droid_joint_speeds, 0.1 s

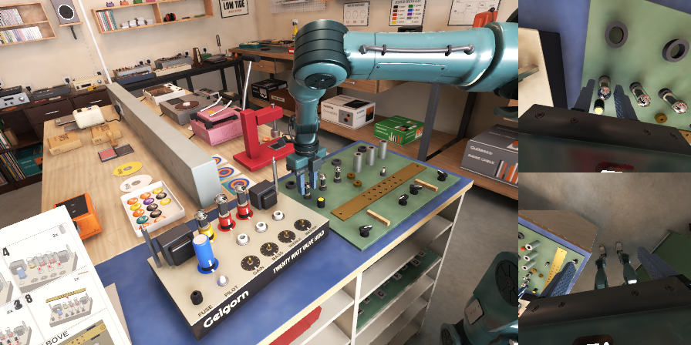R joints 102 12 -85 79 -80 99 -112, 481 -10 324, 0 0 -100, 0 -100 0, 110. L joints 45 104 -87 99 95 -48 39, 234 584 47, 1 1 -100, 71 -70 0, 35. Torso joints 500. Base. Camera -475 520 542, 82 24 -52, 21 -97 -12

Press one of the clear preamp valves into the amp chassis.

[0.00, 0.00, 0.00, 0.00, 0.00, 0.00, 0.00, 0.00, 0.00, 0.00, 0.00, 0.00, 0.00, 0.00, 0.00, 0.90, 0.000, 0.000, 0.000, 0.00]
